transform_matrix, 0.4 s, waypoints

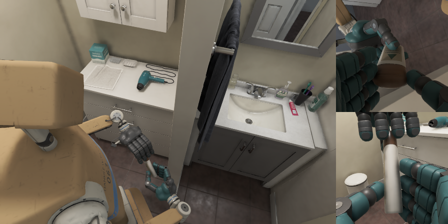R 312 49 841, -12 99 -11, 99 11 -9, 20, tips 0 -24 179, 43 22 183, 14 22 183, -14 22 183, -43 22 183. L 299 144 905, 21 -78 -59, -18 56 -81, 45, tips 0 36 179, 43 -35 183, 14 -35 183, -14 -35 183, -43 -35 183. Camera 139 -339 1916, 34 53 -78, 87 -49 5
right matrix: 0.073 0.990 -0.122 0.312 0.117 0.113 0.987 0.049 0.990 -0.086 -0.108 0.841; gripper: 0.020; thumb: 0.000 -0.024 0.179; index: 0.043 0.022 0.183; middle: 0.014 0.022 0.183; ring: -0.014 0.022 0.183; little: -0.043 0.022 0.183
left matrix: -0.961 -0.176 0.213 0.299 -0.276 0.561 -0.781 0.144 0.017 -0.809 -0.587 0.905; gripper: 0.045; thumb: 0.000 0.036 0.179; index: 0.043 -0.035 0.183; middle: 0.014 -0.035 0.183; ring: -0.014 -0.035 0.183; little: -0.043 -0.035 0.183

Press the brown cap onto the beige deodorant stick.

right matrix: 0.075 0.990 -0.117 0.311 0.121 0.107 0.987 0.048 0.990 -0.088 -0.112 0.839; gripper: 0.022; thumb: 0.000 -0.025 0.179; index: 0.043 0.023 0.183; middle: 0.014 0.023 0.183; ring: -0.014 0.023 0.183; little: -0.043 0.023 0.183
left matrix: -0.962 -0.171 0.214 0.298 -0.274 0.556 -0.785 0.145 0.016 -0.813 -0.582 0.906; gripper: 0.029; thumb: 0.000 0.012 0.172; index: 0.043 -0.023 0.180; middle: 0.014 -0.023 0.181; ring: -0.014 -0.023 0.181; little: -0.043 -0.023 0.180
